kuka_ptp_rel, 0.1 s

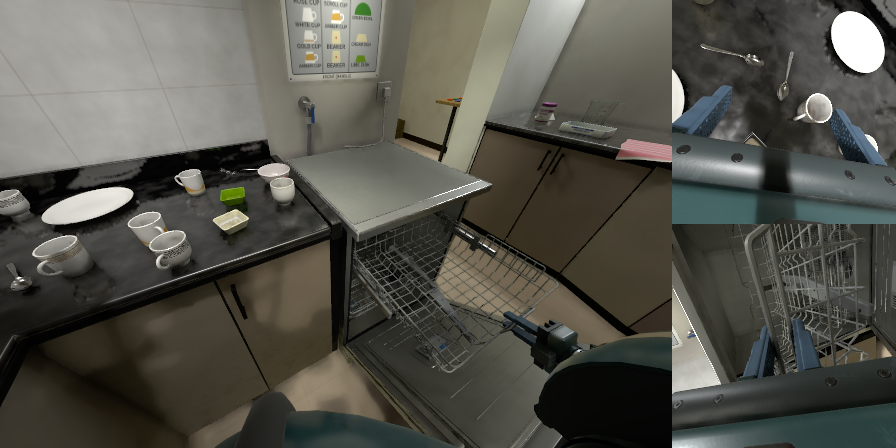R joints 24 90 -102 91 85 57 87, 310 -539 670, 93 8 -36, -35 -10 -93, 21. L joints 89 80 -61 118 59 -102 79, 448 461 1043, 52 45 -72, 75 -64 15, 110. Torso joints 282. Base. Head -14 37. Camera 114 -22 1224, 78 -19 -60, -24 -97 0

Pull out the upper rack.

R: PTP_REL {A1 -1.19, A2 0.24, A3 -0.97, A4 -0.44, A5 -0.28, A6 2.22, A7 0.52}
R: GRIP(15.7)
